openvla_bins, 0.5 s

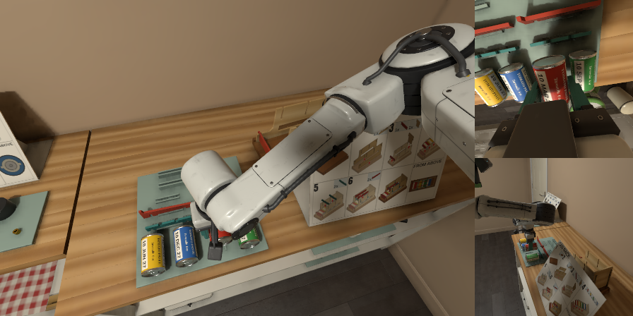R -46 172 522, 0 62 79, 96 -21 17, 54. Base. Camera 605, 0 -62 -79

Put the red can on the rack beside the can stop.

172 37 130 128 127 124 113 128 128 128
